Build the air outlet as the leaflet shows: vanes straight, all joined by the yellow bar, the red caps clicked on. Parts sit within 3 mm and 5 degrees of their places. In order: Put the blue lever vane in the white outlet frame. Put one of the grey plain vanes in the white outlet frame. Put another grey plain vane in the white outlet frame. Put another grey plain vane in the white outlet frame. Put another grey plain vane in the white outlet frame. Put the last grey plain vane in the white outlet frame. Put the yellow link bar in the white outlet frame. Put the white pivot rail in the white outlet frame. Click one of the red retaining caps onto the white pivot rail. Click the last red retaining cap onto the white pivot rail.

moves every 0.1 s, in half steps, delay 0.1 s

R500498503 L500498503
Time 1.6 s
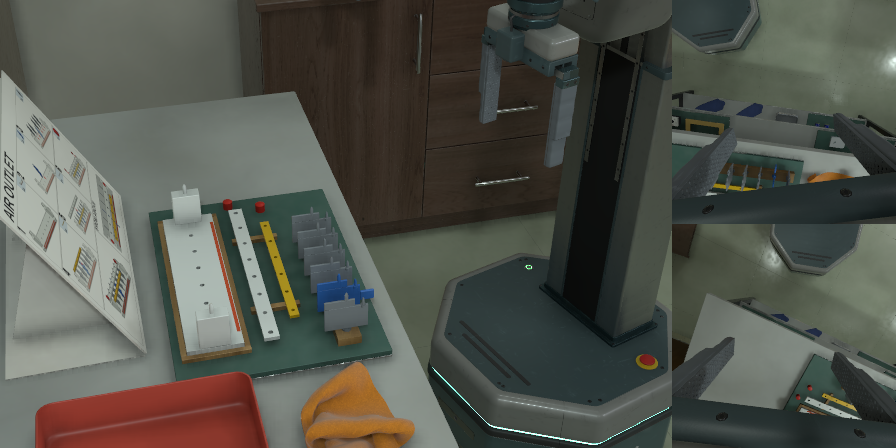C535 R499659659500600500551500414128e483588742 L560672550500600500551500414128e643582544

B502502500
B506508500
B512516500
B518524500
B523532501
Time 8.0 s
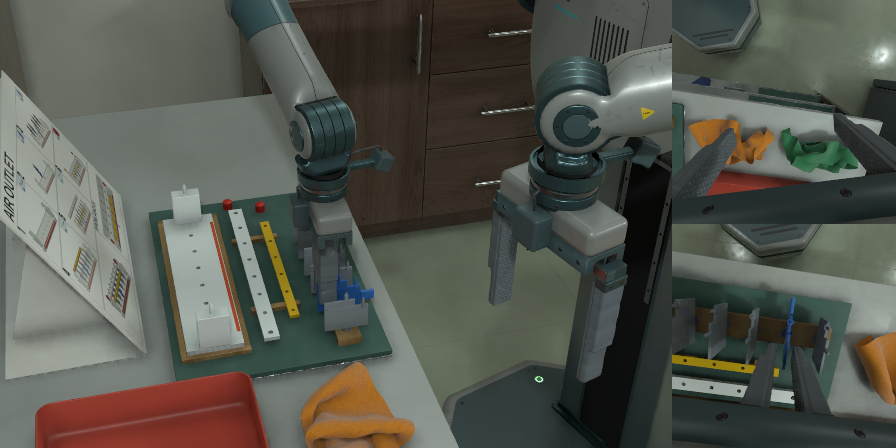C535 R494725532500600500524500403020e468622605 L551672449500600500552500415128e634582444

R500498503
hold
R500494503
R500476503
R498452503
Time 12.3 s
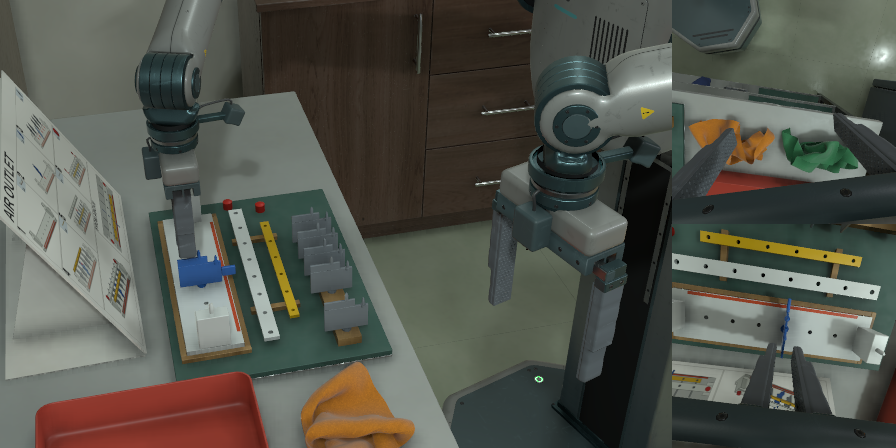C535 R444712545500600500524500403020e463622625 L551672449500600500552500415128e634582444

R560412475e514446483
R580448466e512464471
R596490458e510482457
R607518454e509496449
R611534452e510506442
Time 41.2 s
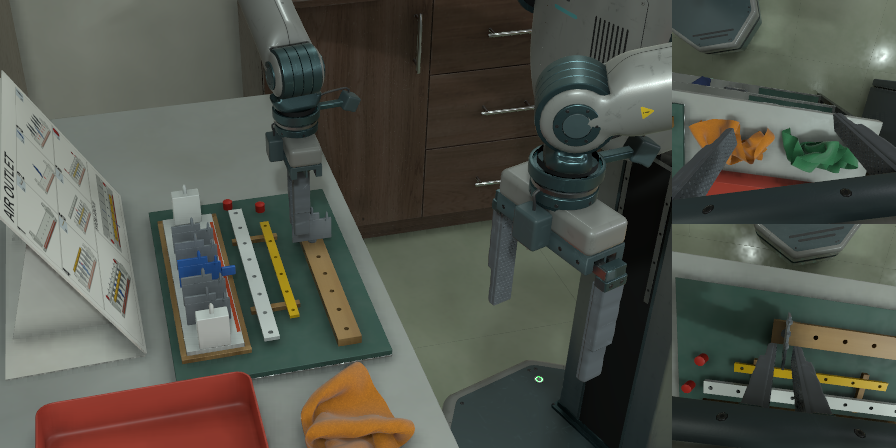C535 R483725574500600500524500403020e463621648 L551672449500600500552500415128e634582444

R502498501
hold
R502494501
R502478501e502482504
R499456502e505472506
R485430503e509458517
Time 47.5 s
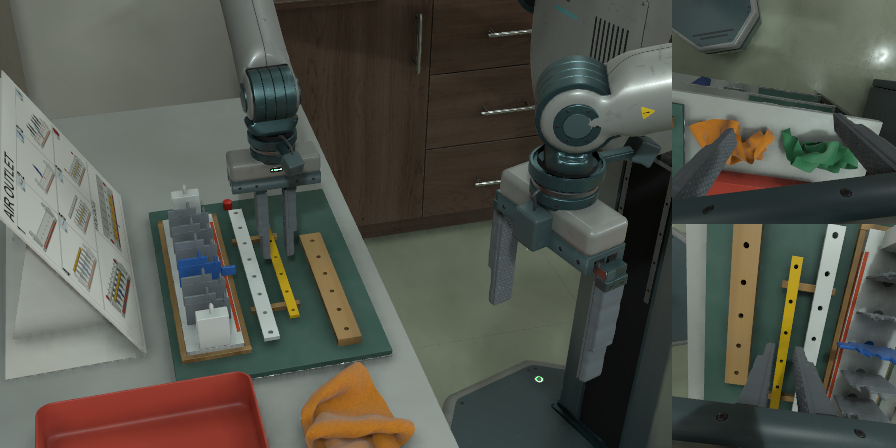C535 R475726559500600500403500476024e464615631 L551672449500600500552500415128e634582444

R502542504
R500540503
R500526503
hold
R502502501
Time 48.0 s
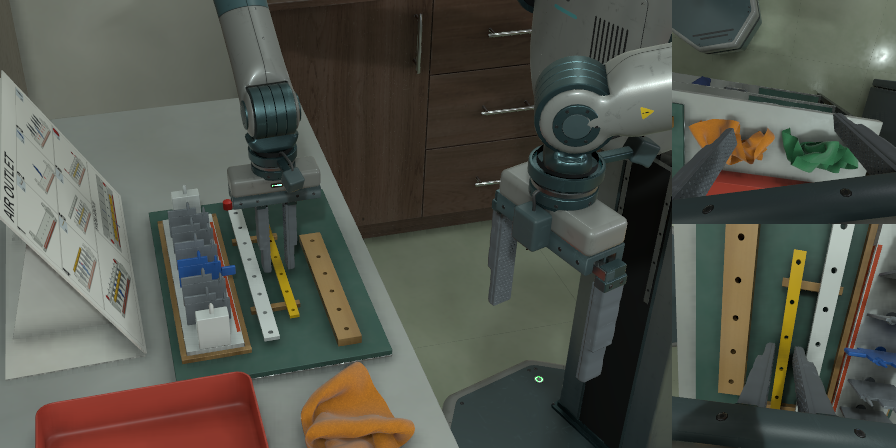C535 R475733559500600500403500476024e462622632 L551672449500600500552500415128e634582444

R502500501498500499476
hold
hold
hold
R500496503
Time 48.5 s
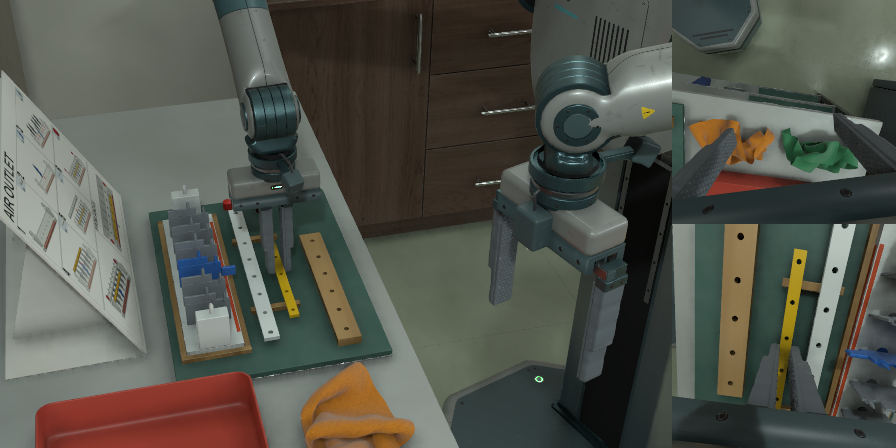C535 R475733559500600500403500476013e462623632 L551672449500600500552500415128e634582444

R499482502
R494464501
R472442496
R447428489
R424424484
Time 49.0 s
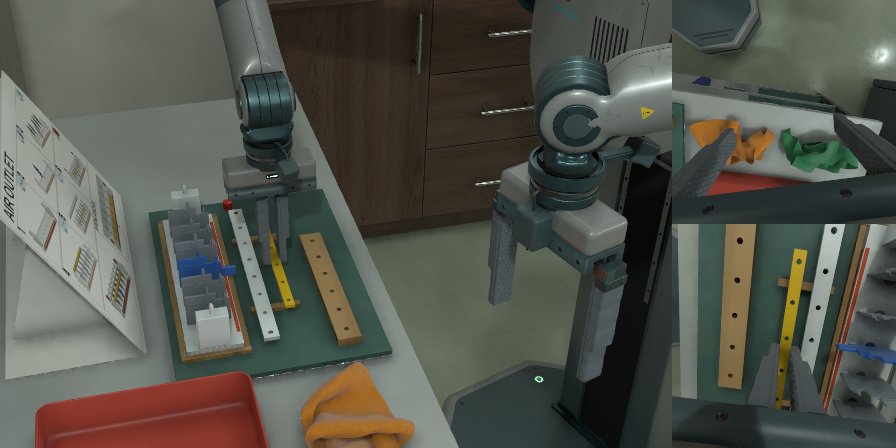C535 R473727559500600499403500476013e463620633 L551672449500600500552500415128e634582444

R412430480
R410448478
R418466482e502496481
R441494487500500503500
R465512493
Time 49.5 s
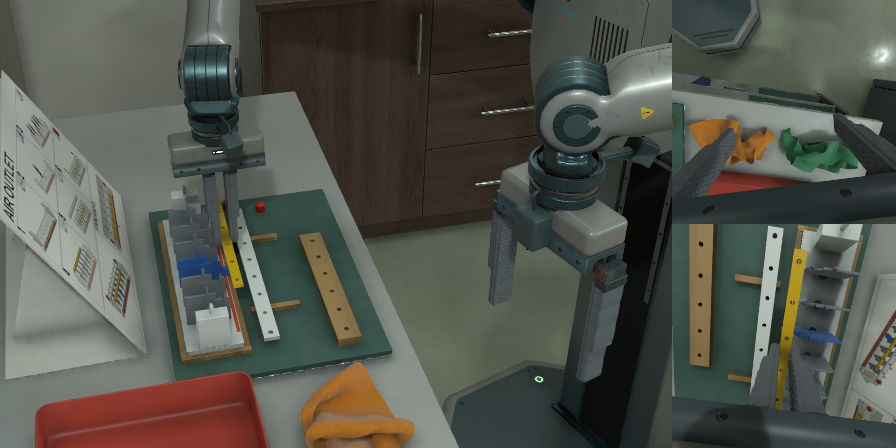C535 R455716554501600500403501476013e463617634 L551672449500600500552500415128e634582444

R486516499
hold
R500502503
hold
hold
R502502501
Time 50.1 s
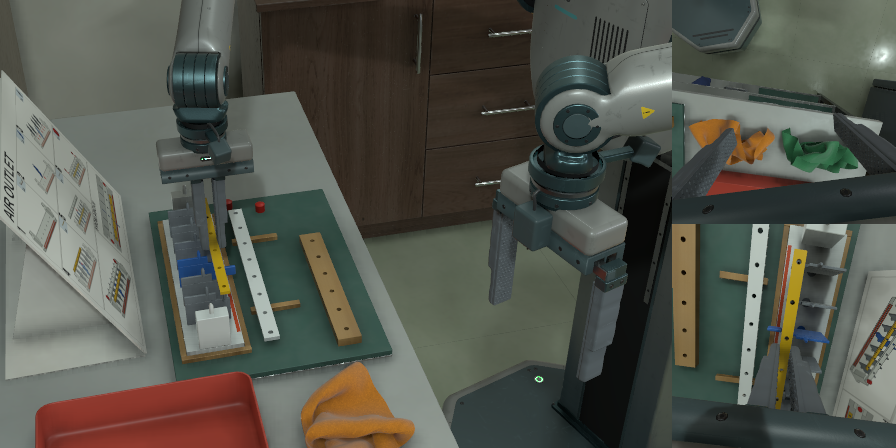C535 R452718553500600500403500476013e463618632 L551672449500600500552500415128e634582444

R502504501
R500510503
R500514503
R500516503
R502514501
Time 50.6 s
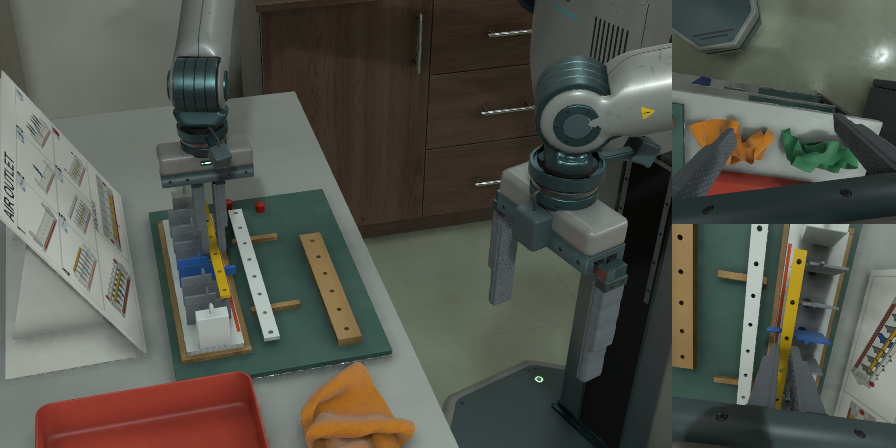C535 R452720554500600500403500476013e463619632 L551672449500600500552500415128e634582444

R502510501
hold
hold
hold
hold
R500500503500500500511
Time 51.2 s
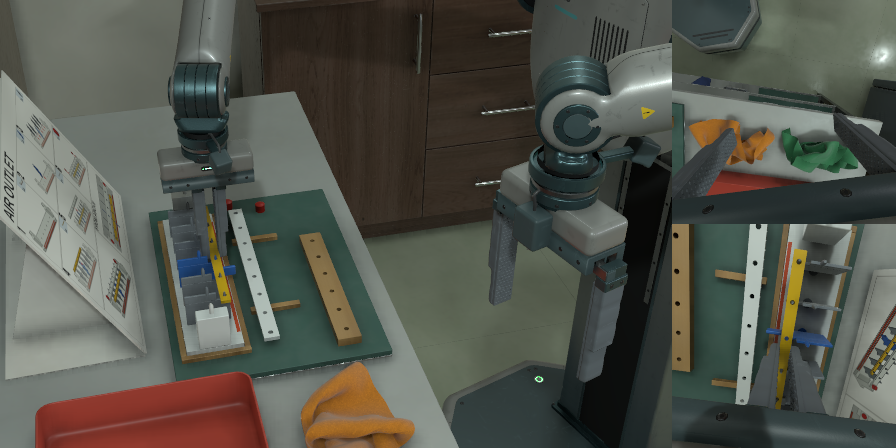C535 R452722553500600500403500476013e463620631 L551672449500600500552500415128e634582444

hold
hold
R502498501
R503486502
R503468502
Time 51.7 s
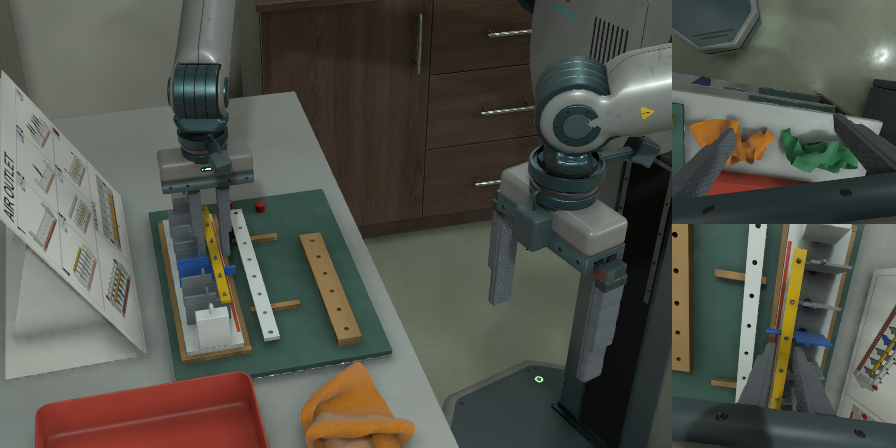C535 R452722553500600500403500476024e463620631 L551672449500600500552500415128e634582444

R508446503
R515430507
R530438511500500500508
R546470516
R556516519e499498507
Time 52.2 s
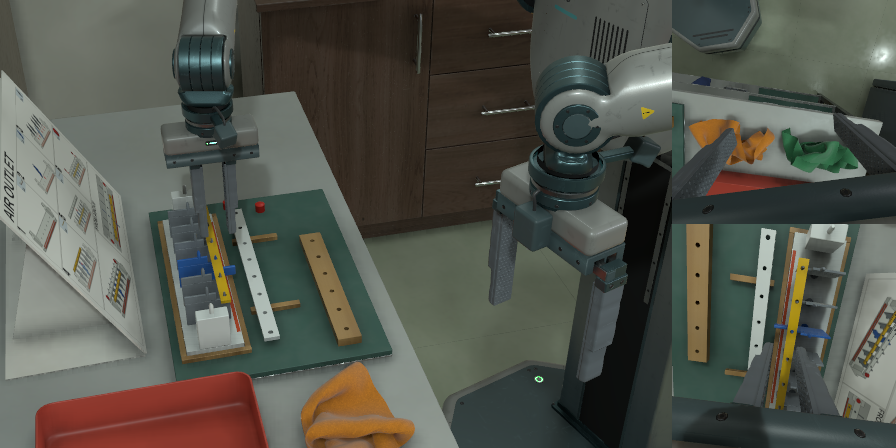C535 R455711554500600500403500476032e464615634 L551672449500600500552500415128e634582444

R559560518e495520496
R549578515e493534489
R534576511e493542487
R518554506e495532491
Re497520490
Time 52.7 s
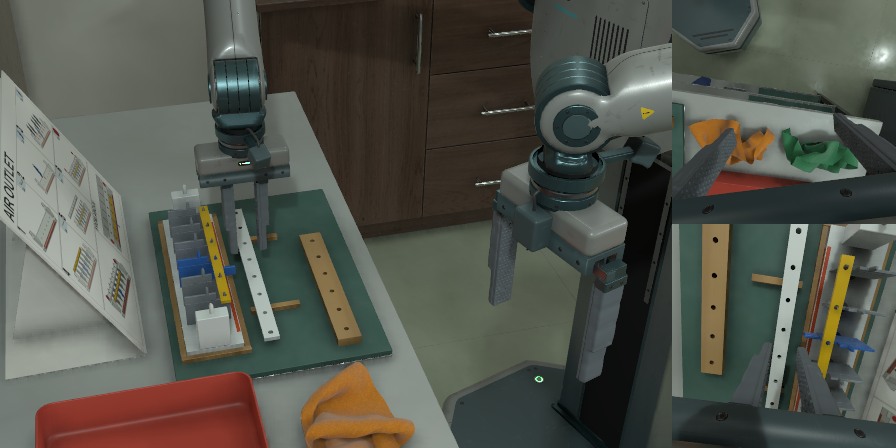C535 R465723557500600500403500476032e463618634 L551672449500600500552500415128e634582444

R503510502
hold
hold
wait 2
R500512503
R500528503
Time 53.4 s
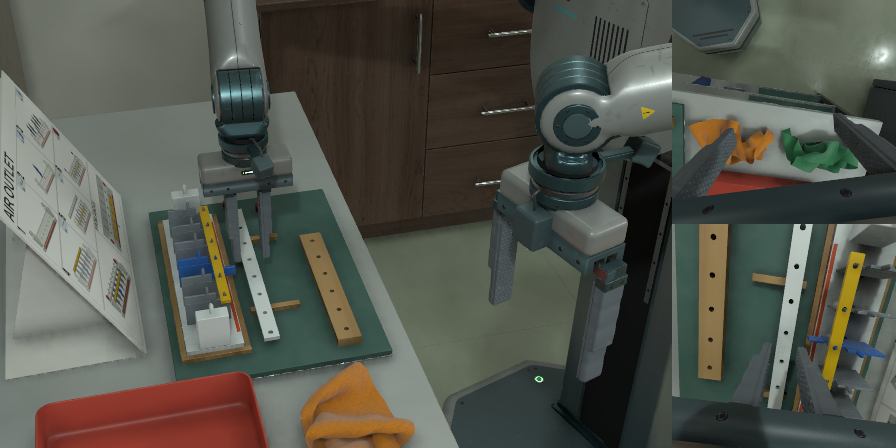C535 R465726557500600500403500476032e463620633 L551672449500600500552500415128e634582444

R500540503
R502540501
R502526501
hold
hold
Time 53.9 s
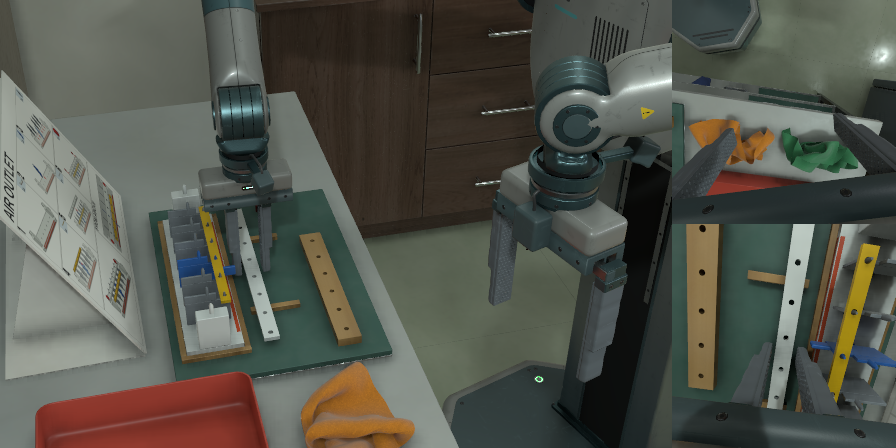C535 R465733557500600500403500476032e462624632 L551672449500600500552500415128e634582444

R502498501498500499468
hold
hold
R500500503
R500496503
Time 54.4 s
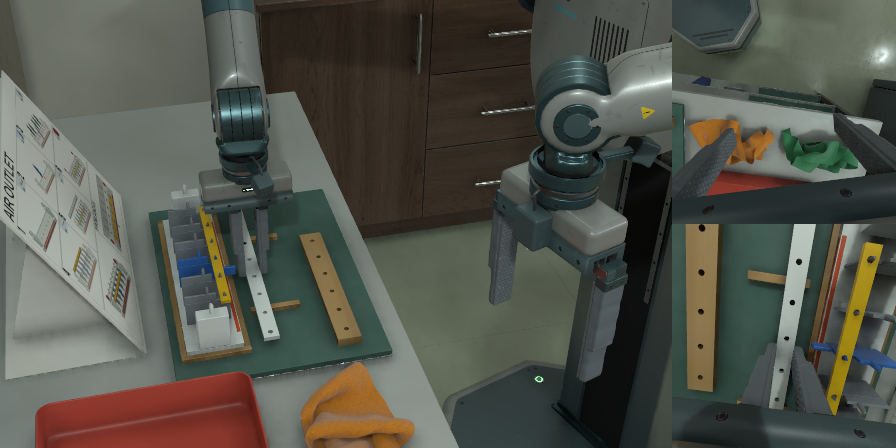C535 R465733557501600500403501476021e462625632 L551672449500600500552500415128e634582444

R500480503
R499458502
R490426500e505458509
R478404496e508448509
R453398489e509450502
R432410483
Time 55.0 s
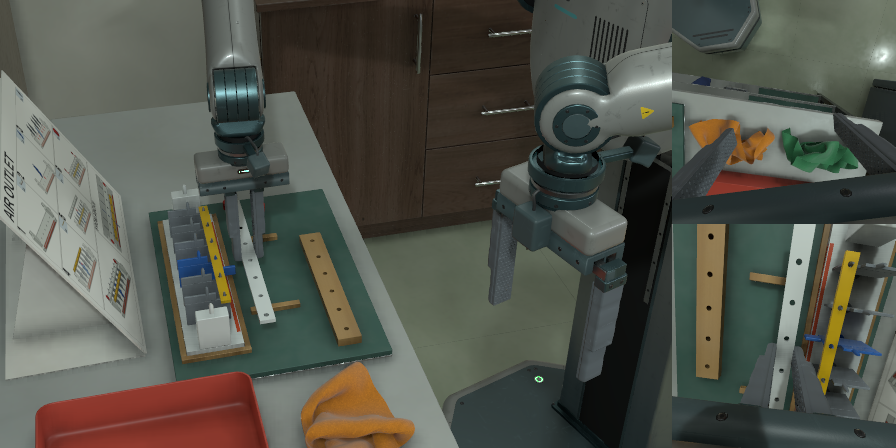C535 R464723557500600499403500476021e463619634 L551672449500600500552500415128e634582444

R418434479
R416462478
R437494484
R462516491500500503500
R484520498
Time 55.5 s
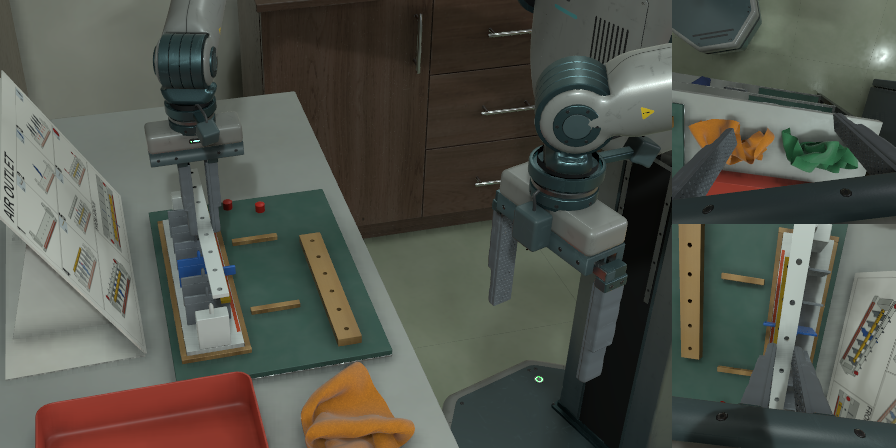C535 R448711552502600500403501476021e464615632 L551672449500600500552500415128e634582444

hold
hold
hold
hold
R500502503
R500506503
